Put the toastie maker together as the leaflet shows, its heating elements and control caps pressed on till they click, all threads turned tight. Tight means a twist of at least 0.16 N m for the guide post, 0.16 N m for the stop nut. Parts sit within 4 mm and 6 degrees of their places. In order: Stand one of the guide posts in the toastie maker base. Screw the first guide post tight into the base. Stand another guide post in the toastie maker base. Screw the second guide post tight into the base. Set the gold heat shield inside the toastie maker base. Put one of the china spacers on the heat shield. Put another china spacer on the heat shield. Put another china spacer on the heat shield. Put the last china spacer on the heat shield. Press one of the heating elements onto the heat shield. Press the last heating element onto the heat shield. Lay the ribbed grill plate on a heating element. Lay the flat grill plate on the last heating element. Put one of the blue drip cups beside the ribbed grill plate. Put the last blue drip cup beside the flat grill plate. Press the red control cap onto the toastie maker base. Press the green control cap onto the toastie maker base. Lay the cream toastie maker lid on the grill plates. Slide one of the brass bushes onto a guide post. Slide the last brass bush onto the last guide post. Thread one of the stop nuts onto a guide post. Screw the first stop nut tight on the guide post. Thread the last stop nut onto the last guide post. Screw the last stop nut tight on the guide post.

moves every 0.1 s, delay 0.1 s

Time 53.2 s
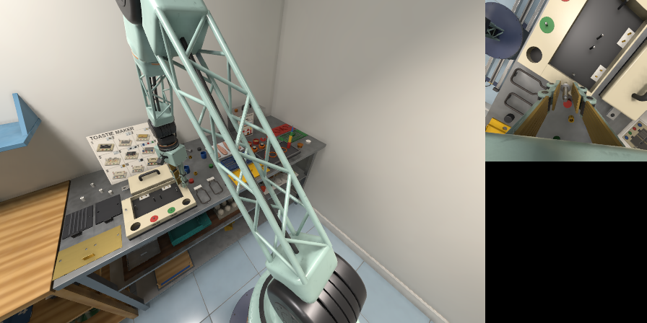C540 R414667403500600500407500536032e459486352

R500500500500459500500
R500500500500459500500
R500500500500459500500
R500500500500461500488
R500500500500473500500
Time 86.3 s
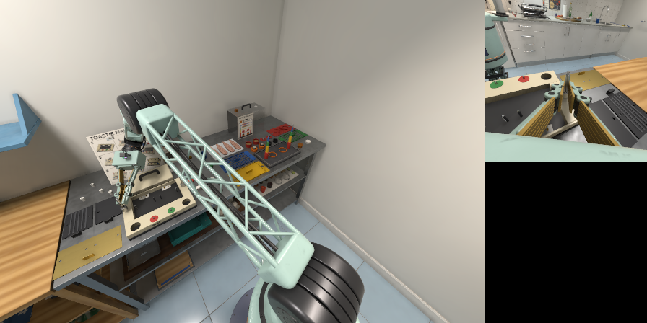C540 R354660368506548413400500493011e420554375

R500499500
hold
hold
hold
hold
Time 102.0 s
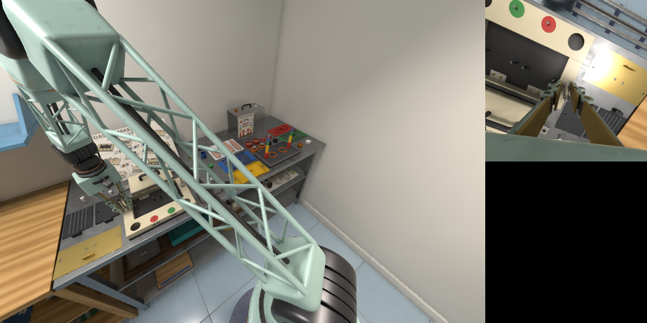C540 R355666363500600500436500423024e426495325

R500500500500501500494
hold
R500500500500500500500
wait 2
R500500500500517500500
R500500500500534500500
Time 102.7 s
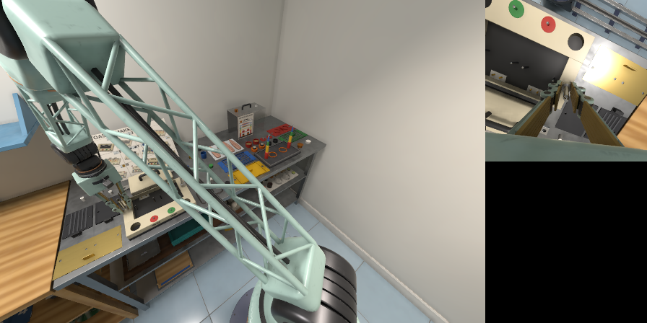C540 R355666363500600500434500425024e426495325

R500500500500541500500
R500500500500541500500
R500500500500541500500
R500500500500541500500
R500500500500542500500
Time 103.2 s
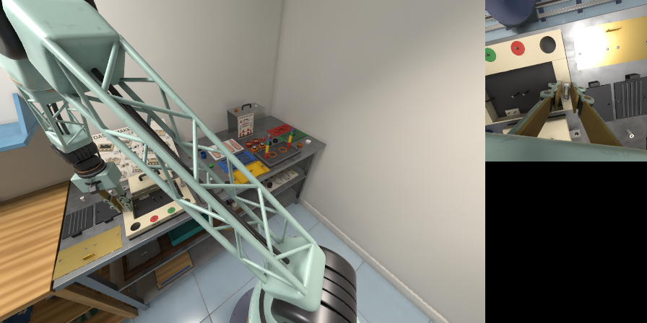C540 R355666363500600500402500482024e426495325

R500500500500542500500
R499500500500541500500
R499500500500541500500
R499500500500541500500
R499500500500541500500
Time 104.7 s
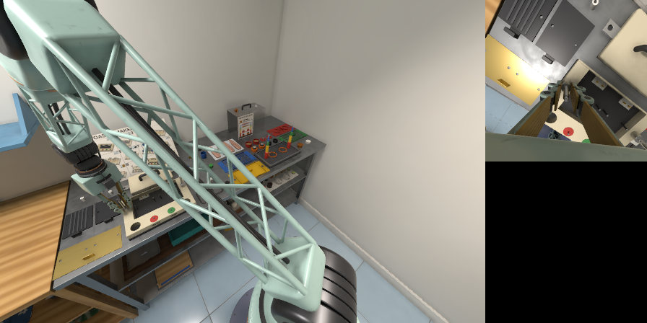C540 R355667363501600500558500581024e426495325

R499500501500541501500
R499500501500541500500
R499500501500542500500
R499500500500542500500
R499500501500541500500
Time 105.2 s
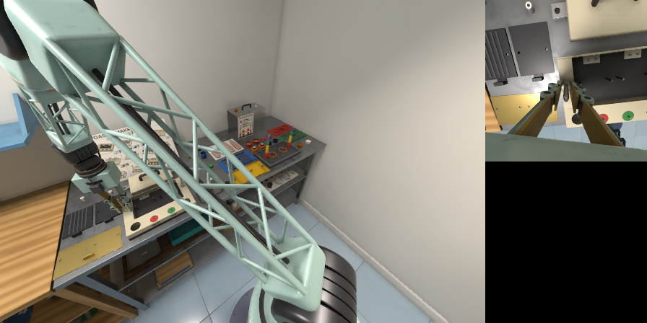C540 R355667363500600499597500525024e426495326

R499500501500541500500
R499500501500541500500
R499500501501542500500
R500500501501542500500
R500500501500541500500
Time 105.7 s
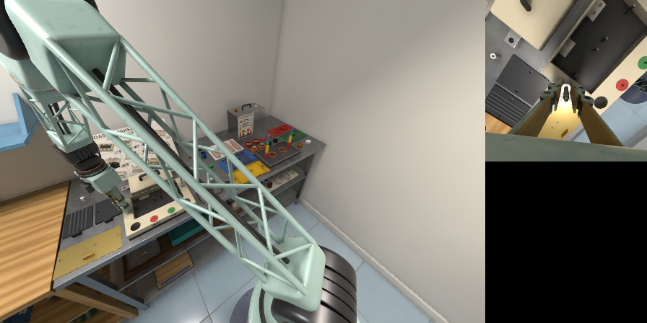C540 R355667363500600500587500451024e426495325

R500500501500541501500
R500500501500541500500
R500500500500541500500
R500500500500541500500
R500500500500541500500
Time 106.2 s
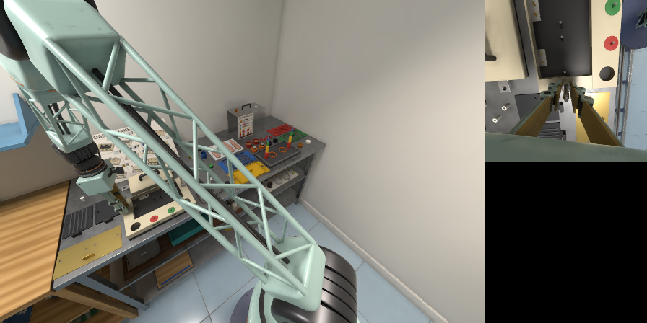C540 R355667363500600500529500404024e426495325

R500500500500539500510
R500500500500528500508
R500500500500514500500
R500500500500505500500
R500500500
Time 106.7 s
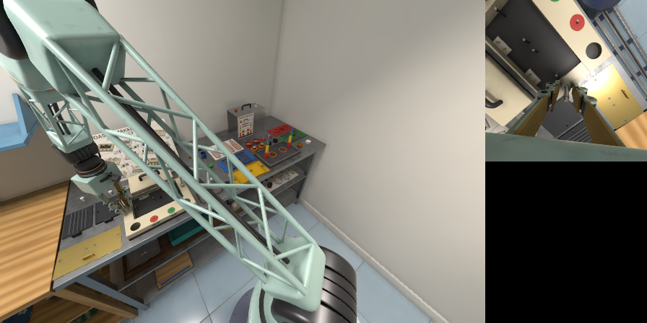C540 R355667363500600500473500404034e426495325

hold
hold
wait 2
R500500500500483500500
R500500500500466500500
R500500500500459500500
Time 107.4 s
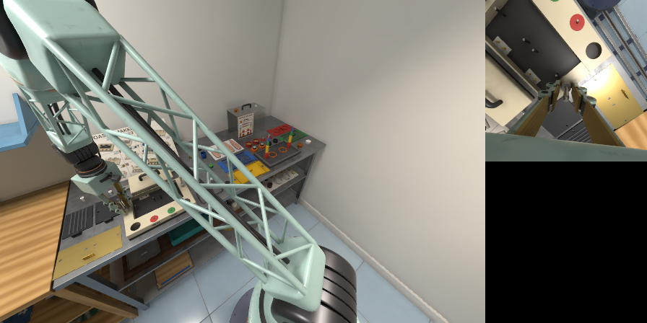C540 R355667363500600500481500402032e426495325

R500500500500458500500
R500500500500458500500
R500500500500459500500
R500500500500459500500
R500500500500459500500
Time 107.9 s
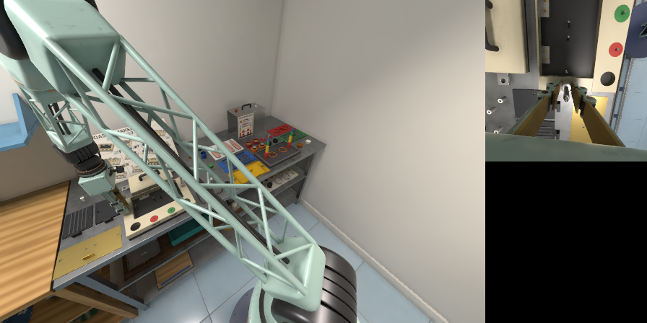C540 R355667363500600500554500416033e426495325

R500500500500459500500
R500500500500459500500
R500500500500458500500
R500500500500458500500
R500500500500459500500
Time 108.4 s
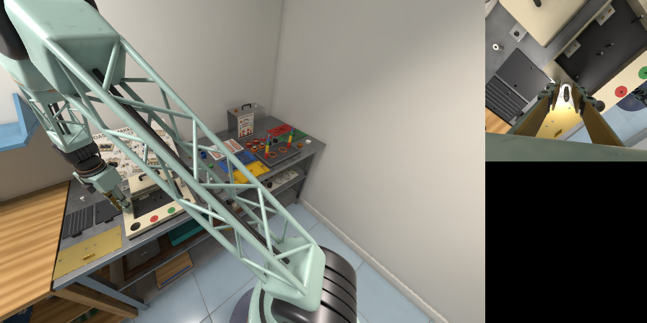C540 R355667363500600500597500477033e426495326

R500500500500459500500
R500500500500459500500
R500500500500459500500
R500500500500459500500
R500500500500459500500
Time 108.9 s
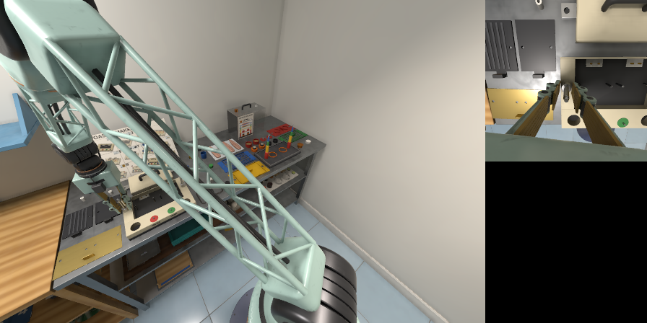C540 R355667363500600500586500551032e426496326

R500500500500459500500
R500500500500459500500
R500500500500459500500
R500500500500459500500
R500500500500459500500
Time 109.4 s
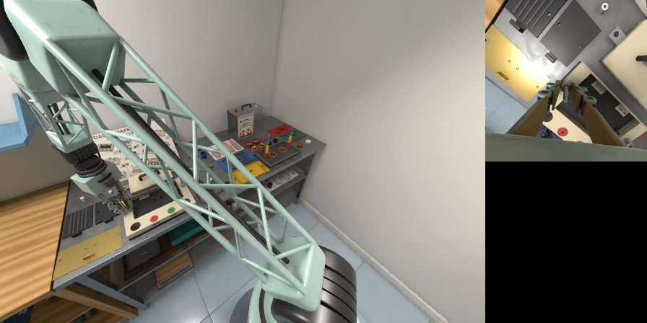C540 R355667363500600500527500596032e426496325

R500500500500458500500
R500500500500458500500
R500500500500459500500
R500500500500459500500
R500500500500459500500
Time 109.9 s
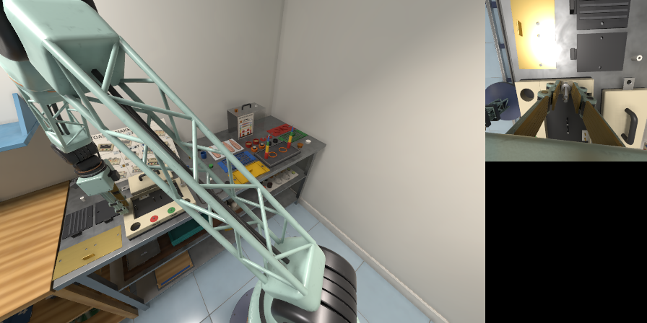C540 R355667363501600500453500588033e425496325

R500500500500459500500
R500500500500459500500
R500500500500459500500
R500500500500459500500
R500500500500458500500
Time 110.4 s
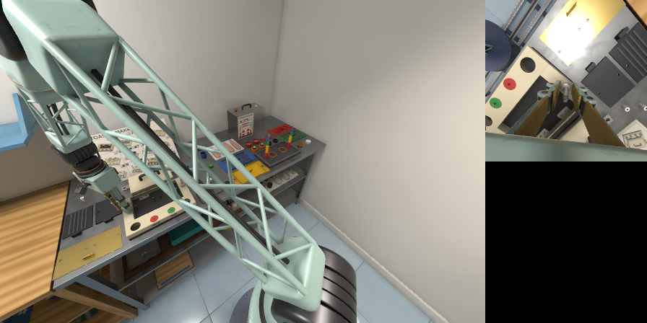C540 R355667363501600500403500524032e425496325

R501500500500458500500
R501500500500459500500
R500500501500459500500
R499500501500459500500
R500500500500461500488
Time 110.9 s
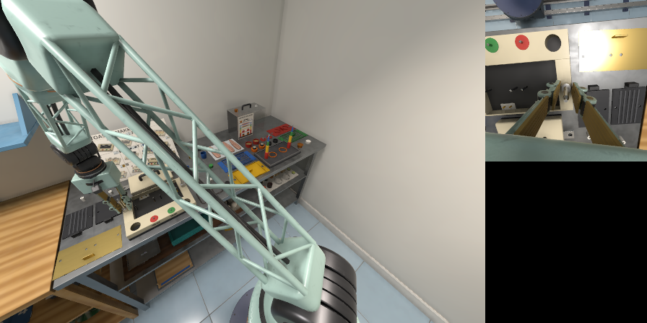C540 R355667363500600501410500456032e426495325

R500500500500473500500
R500500500500486500500
hold
R500500500500499500500
hold
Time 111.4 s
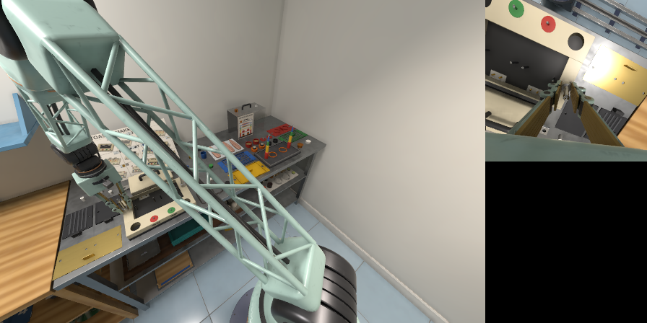C540 R355667363500600501436501423025e426495325

R500500500500500500493
R500500500500500500504
hold
hold
R500500500500517500500
R500500500500534500500
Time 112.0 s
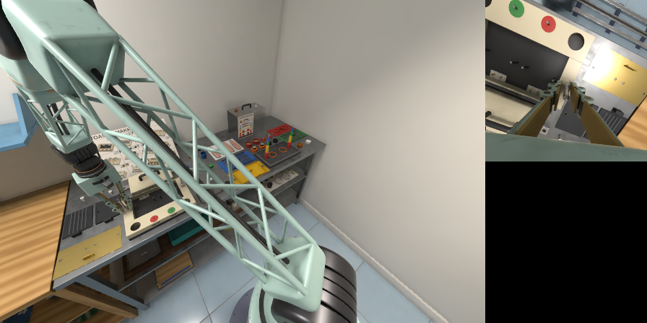C540 R355667363500600501436501423025e426495325

R500500500500541500500
R500500500500541500500
R500500500500542500500
R500500500500542500500
R500500500500541500500
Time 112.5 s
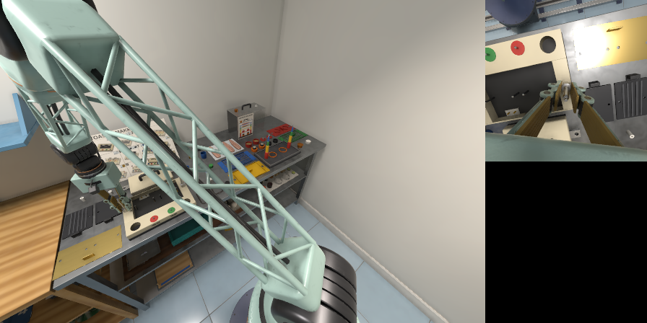C540 R355667363500600500402501483025e426496325

R500500500500541500500
R500500499500541500500
R499500499500541500500
R499500500500542500500
R499500500500542500500
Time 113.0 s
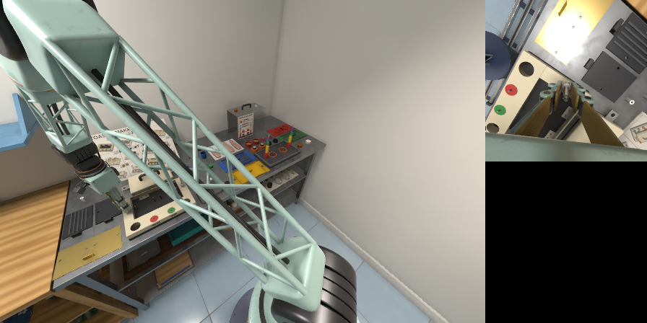C540 R355667363501600500417501555025e425496325

R499500500500541501500
R499500500500541501500
R499500500500542500500
R499500500500542500500
R499500500500541500500
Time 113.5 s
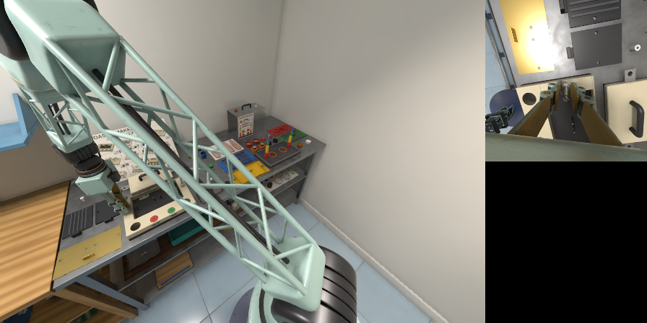C540 R355667363501600500479500598025e426496326

R499500500500541501500
R499500500500541500500
R499500500500541500500
R499500501500542500500
R499500501501541501500
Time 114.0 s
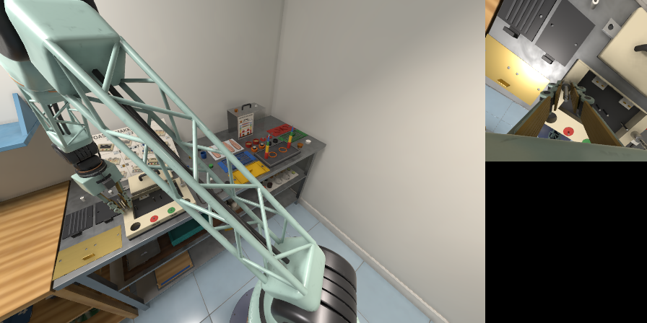C540 R355667363501600499552500585025e426496326

R499500501501541500500
R499500501500541500500
R499500501500541500500
R499500501501542500500
R499500501501542501500
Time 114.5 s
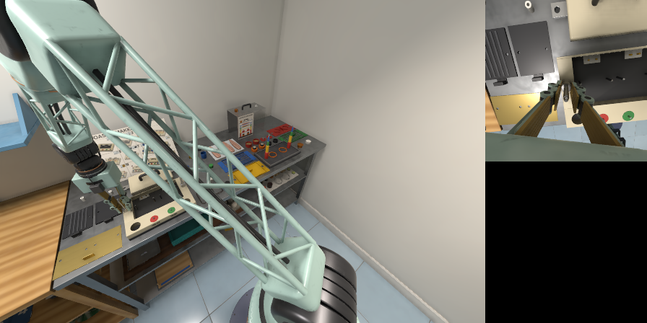C540 R355667363500600499597500526025e426496326

R499500501500541501500
R500500501500541500500
R500500501500541500500
R500500501500541500500
R500500501500542500500
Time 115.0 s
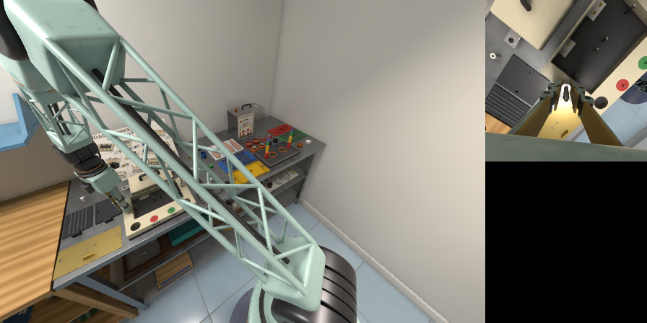C540 R355667363500600500587500451025e426495326

R500500501501542500500
R500500501501541500500
R500500501500541500500
R500500501500541500500
R500500501500541500500
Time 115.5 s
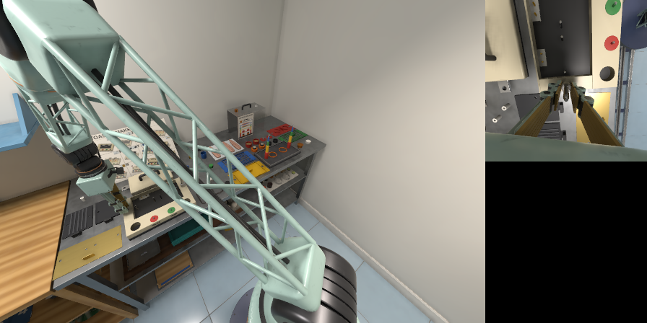C540 R355667363500600500529500404025e426496325

R500500500500539500510
R500500500500528500507
R500500500501514500500
R500500500500505500500
hold
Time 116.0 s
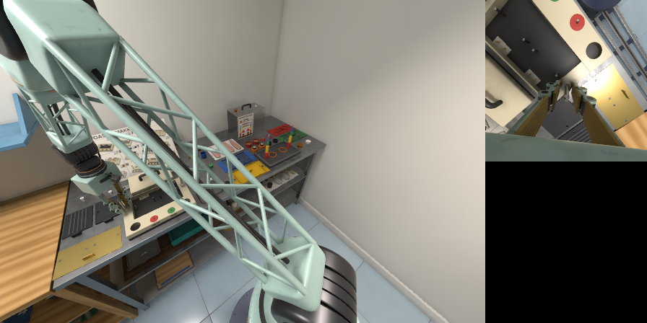C540 R355667363500600500473500404032e426496325

hold
hold
hold
hold
R500500500500483500500
R500500500500466500500
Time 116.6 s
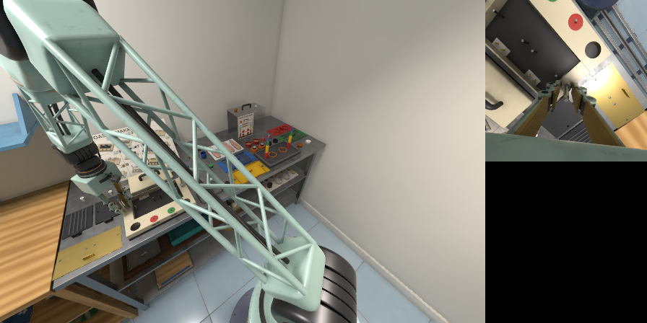C540 R355667363500600500472500404032e426496325

R500500500500459500500
R500500500500458500500
R500500500500458500500
R500500500500458500500
R500500500500459500500
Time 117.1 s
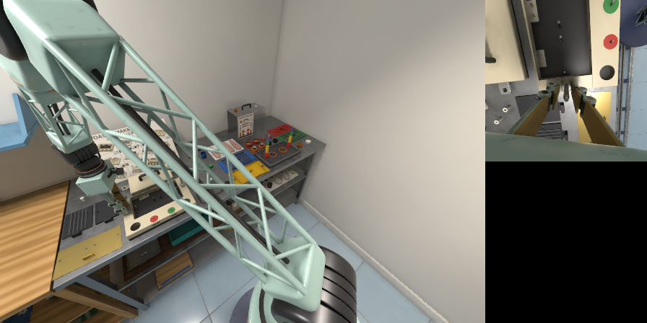C540 R355667363500600500548500412032e426496325

R500500500500459500500
R500500500500459500500
R500500500500459500500
R500500500500459500500
R500500500500459500500
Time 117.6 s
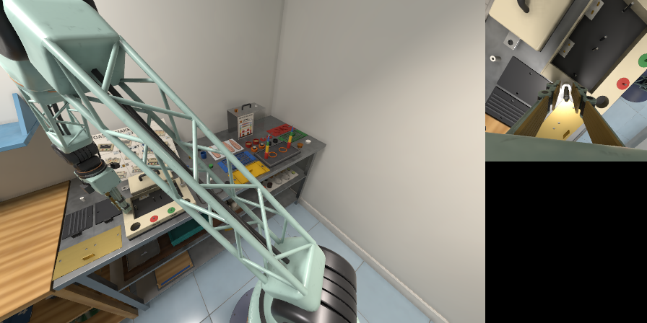C540 R355667363500600500593500462032e426496325

R500500500500459500500
R500500500500458500500
R500500500500458500500
R500500500500459500500
R500500500500459500500
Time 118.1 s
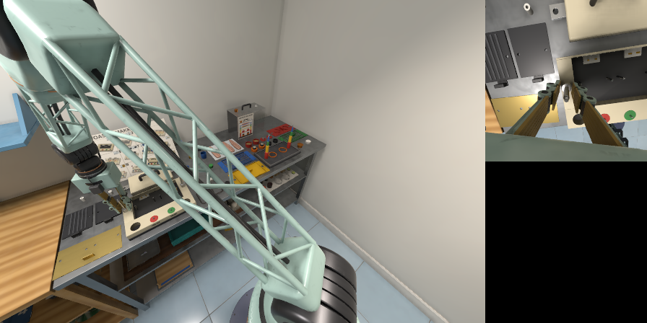C540 R355667363500600500593500538032e426496325

R500500500500459500500
R500500501500459500500
R500500501500459500500
R501500500500458500500
R501500499500458500500
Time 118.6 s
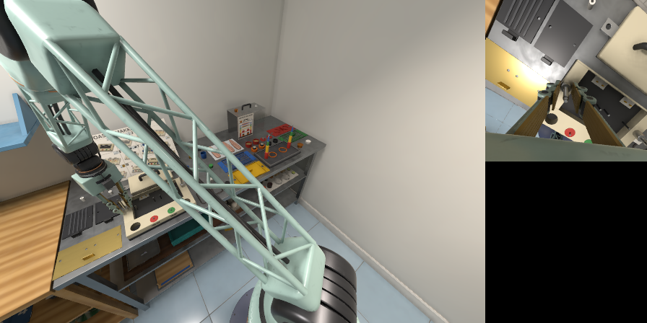C540 R355667363500600500541500591032e426496326

R500500500500459500500
R499500500500459500500
R500500500500459500500
R500500500500459500500
R500500500500459500500
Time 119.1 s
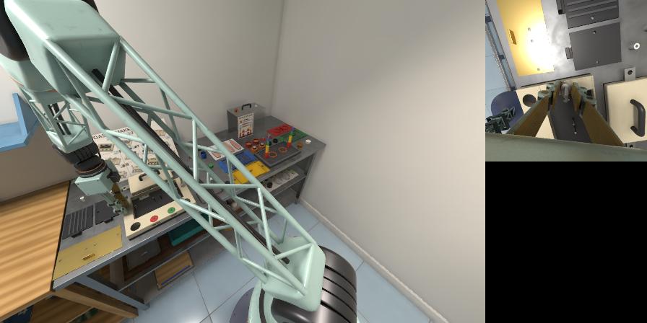C540 R355667363500600500467500594032e426496326

R500500500500459500500
R500500500500458500500
R500500500500458500500
R500500500500459500500
R500500500500459500500
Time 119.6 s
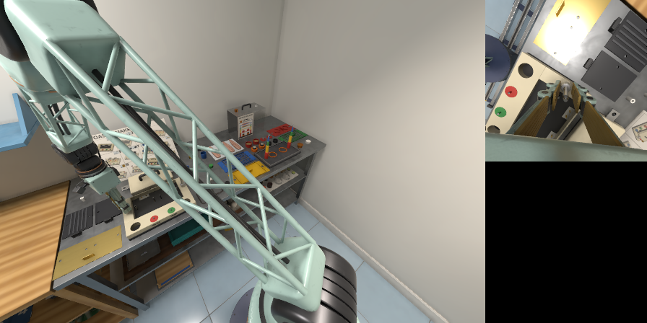C540 R355667363500600500410500544032e426496326

R500500500500459500500
R500500500500459500500
R500500500500459500500
R500500500500459500500
R500500500500459500500
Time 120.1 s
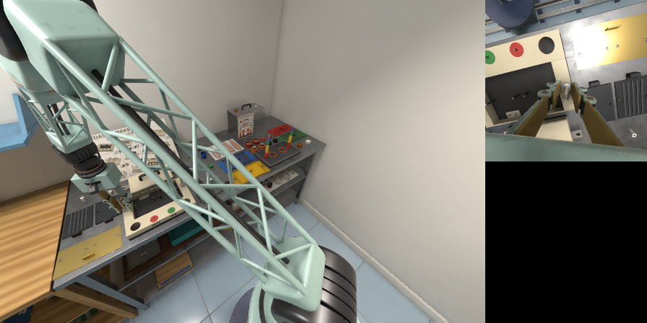C540 R355667363501600500404501470032e425496325

R500500500500461501488
R500500500500473501500
R501500500500486500500
hold
R500500500500499500500
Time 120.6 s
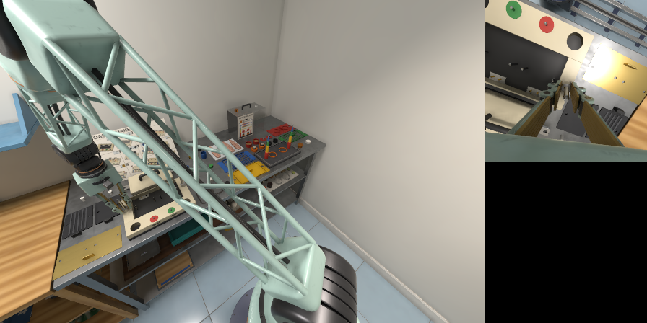C540 R355667363500600500435500424025e426495325

R500500500500500500493
R500500500500500500504
hold
hold
R500500500500517500500
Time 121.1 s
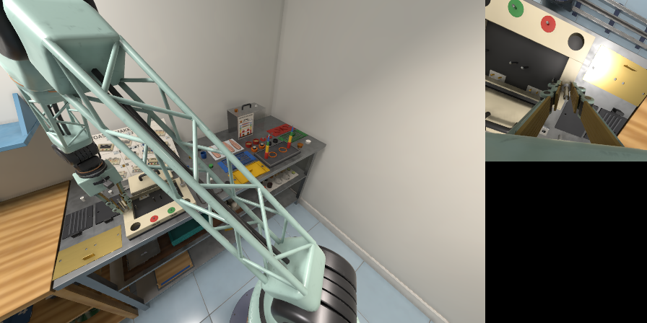C540 R355667363500600500436500423025e426495325

R500500500500534500500
R500500500500541500500
R500500500500542500500
R500500500500542500500
R500500500500541500500
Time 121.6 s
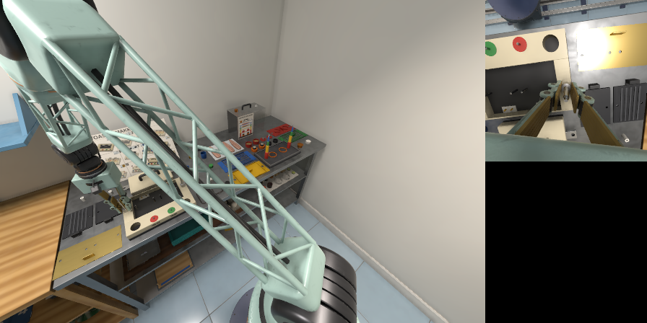C540 R355667363500600500401500483025e426495325

R500500500500541500500
R500500500500541500500
R500500500500541500500
R500500500500542500500
R500500500500542500500
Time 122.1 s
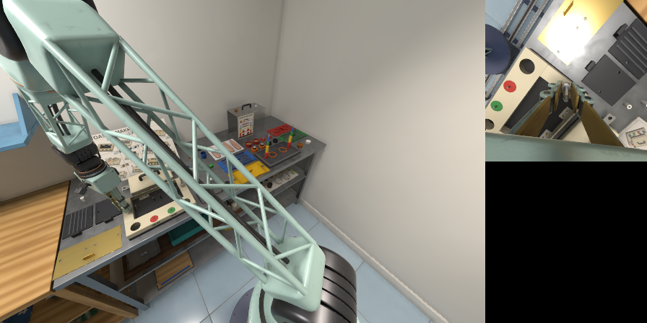C540 R355667363500600500413500549025e426496325

R500500500500541500500
R500500500500541500500
R500500500500541500500
R499500500500541500500
R499500500500541500500
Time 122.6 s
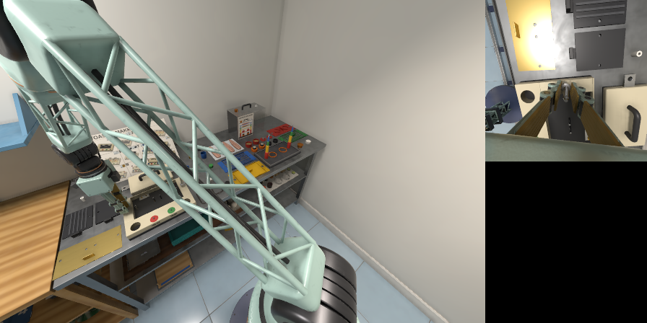C540 R355667363500600500471500596025e425496325

R499500500500542500500
R500500501500542500500
R500500501500541500500
R499500501500541500500
R499500500500541500500
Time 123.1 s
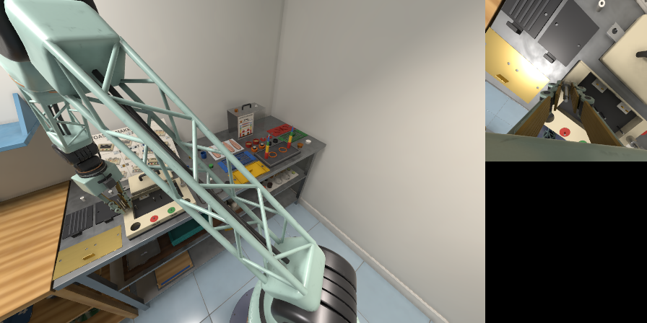C540 R355667363501600500545500589025e425496326

R499500500500542501500
R500500501500542501500
R500500501500541500500
R499500501500541500500
R499500501500541500500
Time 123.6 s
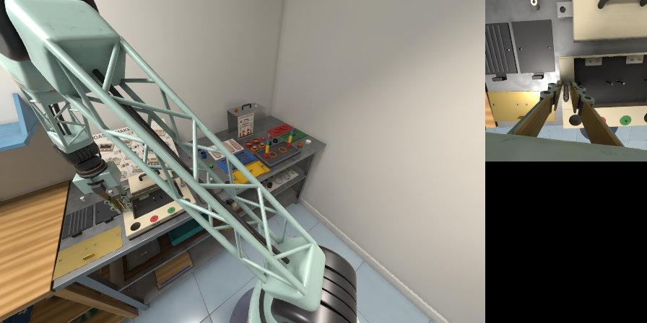C540 R355667363500600499595500533025e426496326

R500500501500541500500
R500500501501541500500
R500500501501541500500
R500500501500542500500
R500500501499542500500
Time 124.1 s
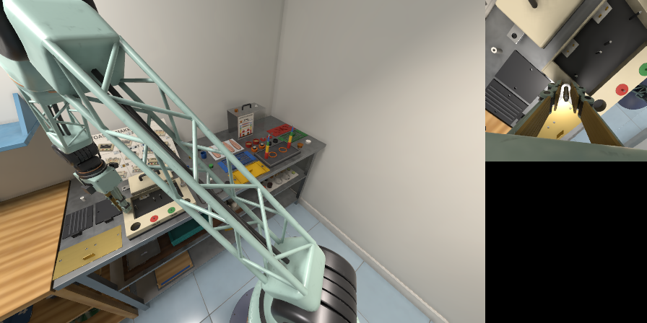C540 R355667363500600500591500458025e426496325

R500500501500541500500
R500500501501541500500
R500500501501541500500
R500500501500542500500
R500500501500542500500
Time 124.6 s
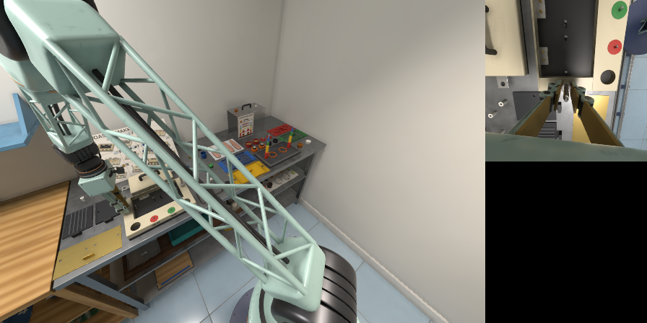C540 R355667363500600500537500407025e426496326

R500500501500541500500
R500500501500539500510
R500500500500527500507
R500500500500514500500
R500500500500505500500
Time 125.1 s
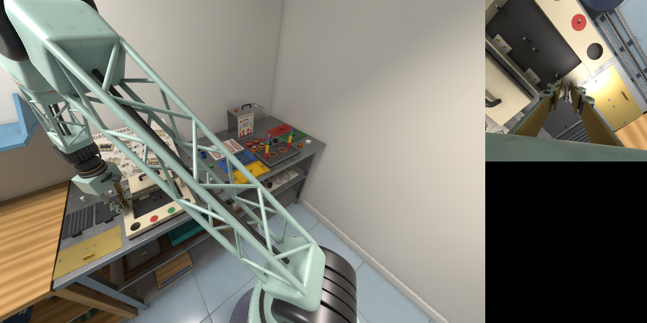C540 R355667363500600500474500404032e426496325

hold
R500500500
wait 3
R500500500500484500500
R500500500500467500500
R500500500500459500500
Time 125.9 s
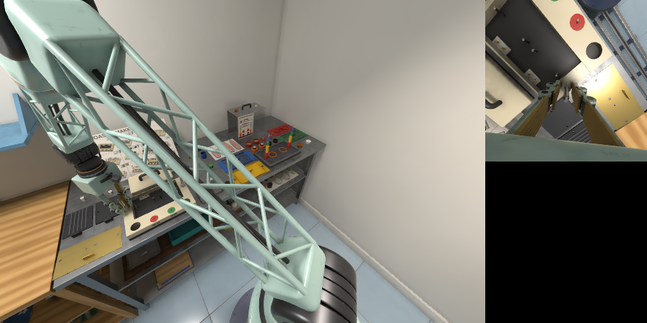C540 R355667363500600500488500401032e426496326

R500500500500459500500
R500500500500460500500
R500500500500460500500
R500500500500460500500
R500500500500460500500
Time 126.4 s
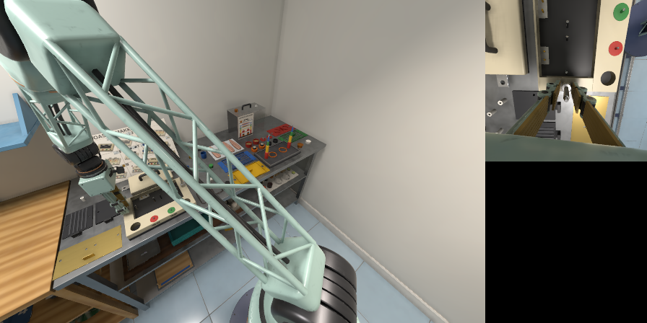C540 R355667363500600500559500419032e426496326

R500500500500459500500
R500500500500458500500
R500500500500458500500
R500500500500458500500
R500500500500458500500
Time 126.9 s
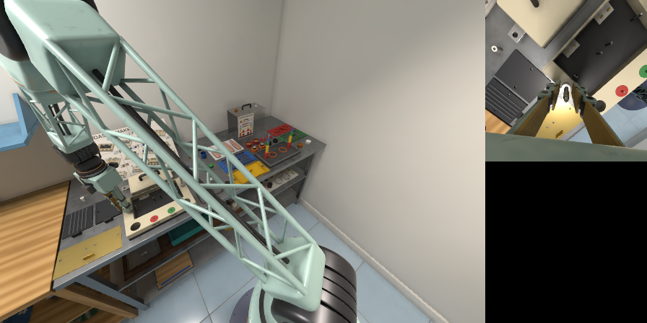C540 R355667363500600500598500482032e426496326

R500500500500458500500
R500500500500458500500
R500500500500457500500
R500500500500458500500
R500500500500458500500
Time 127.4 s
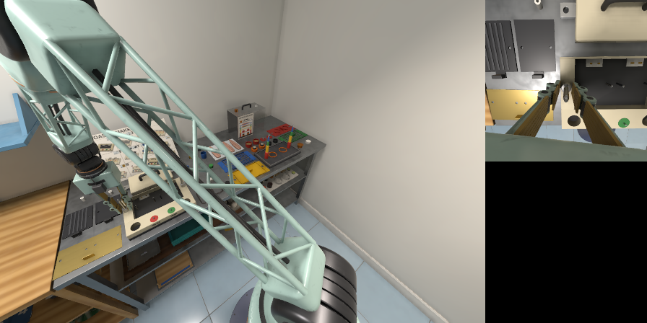C540 R355667363500600500586500550032e426496326

R500500500500458500500
R500500500500457500500
R500500500500457500500
R500500500500458500500
R500500500500458500500
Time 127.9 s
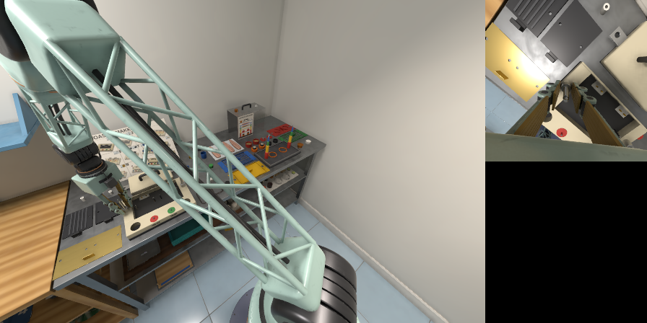C540 R355667363500600500525500597032e426496326

R500500500500458500500
R500500500500458500500
R500500500500458500483
R500500500500467500500
R500500500500480500500
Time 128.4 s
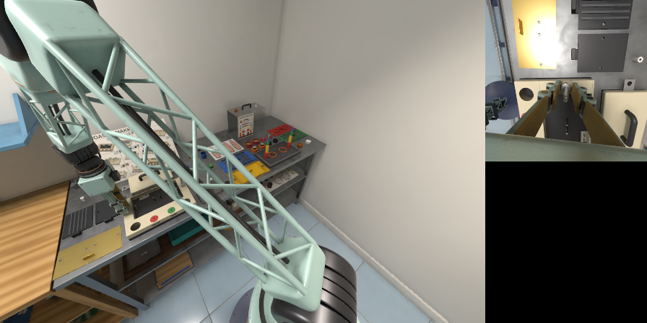C540 R355667363500600500445500583026e425496326

R500500500500492500500
hold
R500500500500500500500
hold
hold
R500500501500510500500
